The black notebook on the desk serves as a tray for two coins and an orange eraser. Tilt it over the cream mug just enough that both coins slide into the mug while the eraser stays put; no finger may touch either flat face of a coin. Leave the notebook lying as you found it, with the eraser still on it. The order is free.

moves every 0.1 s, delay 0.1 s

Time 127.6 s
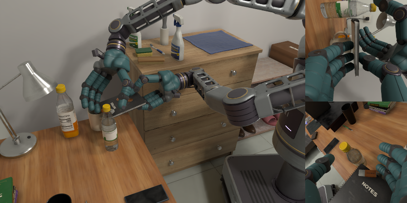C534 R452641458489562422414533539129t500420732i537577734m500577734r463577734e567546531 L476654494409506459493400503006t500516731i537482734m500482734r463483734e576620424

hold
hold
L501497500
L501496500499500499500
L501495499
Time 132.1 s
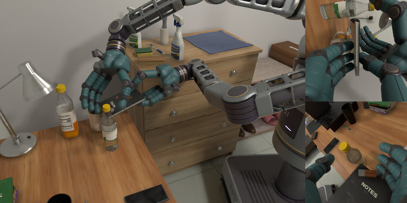C534 R452641458489562422414533539129t500420732i537577734m500577734r463577734e566546531 L475649494410514459483401502006t500517731i537482734m500483734r463483734e574617422

L501497499500501500500
hold
hold
L501497499499500500500
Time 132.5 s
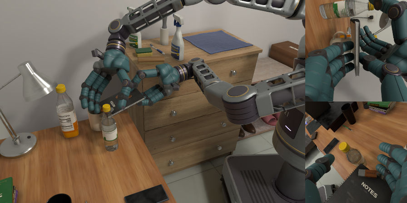C534 R451641458489562422414533539129t500420732i537577734m500577734r463577734e566547531 L475649494410515460482402502006t500517731i537482734m500483734r463483734e574616421

L501496499
L500495499500499499500
hold
L501496500500500499500
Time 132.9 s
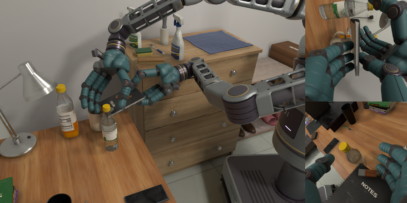C534 R451641458489562422414533539129t500420732i537577734m500577734r463577734e566547531 L475648494410516459481402503006t500517731i537482734m500483734r463483734e574616421

hold
L501497499
hold
hold
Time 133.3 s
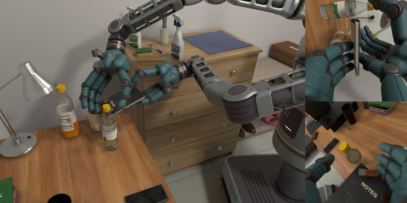C534 R451641458489562422414533539129t500420732i537577734m500577734r463577734e566547531 L475648494410518459480402502006t500517731i537482734m500483734r463483734e574615421

hold
hold
hold
hold
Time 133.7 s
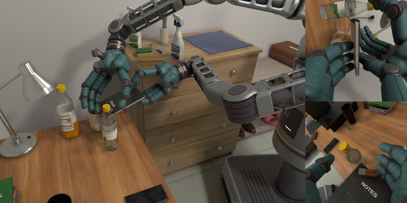C534 R451641458489562422414533539129t500420732i537577734m500577734r463577734e566547531 L475648494410517459480402502006t500517731i537482734m500483734r463483734e574615421

hold
hold
hold
hold
